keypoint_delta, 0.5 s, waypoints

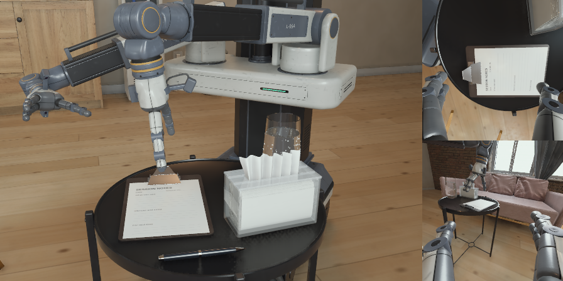R -389 311 1019, 56 7 -83, -81 -18 -56, 126, tips 0 -75 146, 12 74 147, -12 74 147. L -94 307 771, 14 99 4, 6 3 -100, 126, tips 0 84 140, 12 -83 141, -12 -83 141. Camera 925, 0 36 93, 100 0 0

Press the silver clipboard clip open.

R500500500 L499567494500500502500499502t500500500i500499499m500499499
